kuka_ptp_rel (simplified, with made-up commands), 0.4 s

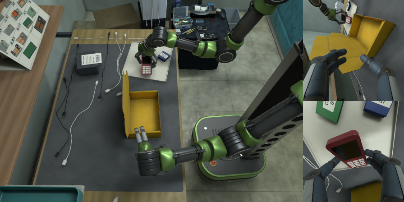R joints 9 9 100 -9 -69 -167, 577 -312 863, 0 0 -100, -93 37 0, 59, tips 0 -40 145, 12 34 147, -12 39 146. L joints 13 27 82 25 -111 -81, 634 171 977, 15 -88 -45, -15 43 -89, 32, tips 0 25 145, 12 -25 146, -12 -24 147. Torso joints 637. Base. Camera 611 546 1890, -3 -51 -86, -100 8 -1

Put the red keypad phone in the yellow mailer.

R: PTP_REL {A1 -10.02, A2 1.93, A3 2.49, A4 -5.07, A5 -5.78, A6 7.03}
R: GRIP(40.1)
R: SET_thumb({thumb_x 0.0, thumb_y 4.5, thumb_z -1.4})
R: SET_index({index_x 0.0, index_y -7.0, index_z -1.4})
R: SET_middle({middle_x 0.0, middle_y -4.1, middle_z -1.0})
L: GRIP(32.6)
